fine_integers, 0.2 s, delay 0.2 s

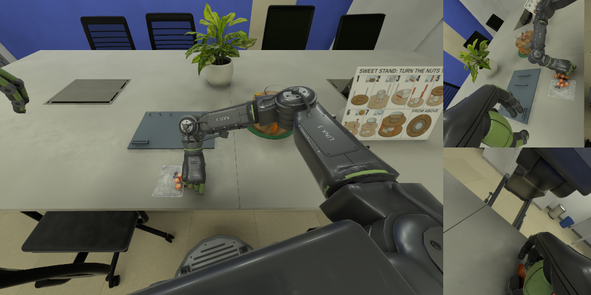R 350 -15 0, -1 0 -100, -98 20 1, 18, tips 17 24 107, 17 70 108, 6 44 74, -10 40 66, -22 39 59. L 425 314 339, 0 0 -100, -48 88 0, 29, tips 15 -25 125, 24 -68 125, 7 -69 125, -10 -40 66, -21 -39 59. Base. Head -16 50. Camera 96 -19 506, 61 -17 -77, -27 -96 0
34959,-1537,-34,19845,-24278,-96,1794,1679,2374,10673,1708,6975,10808,640,4361,7372,-1013,3968,6565,-2168,3932,5921,42472,31354,33927,-7779,30420,34,2853,1477,-2498,12473,2370,-6841,12527,660,-6861,12477,-966,-4013,6570,-2107,-3871,5921,0,0,0,-2721,8791

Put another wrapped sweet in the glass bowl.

35188,-438,-23,19846,-24287,-97,1762,1669,2354,10672,1625,6955,10803,641,4367,7310,-1017,3965,6522,-2163,3933,5918,42465,31356,33925,-7784,30431,55,2902,1466,-2507,12473,2367,-6838,12528,658,-6865,12473,-972,-4010,6500,-2055,-3903,5845,-3,0,2,-2715,8791
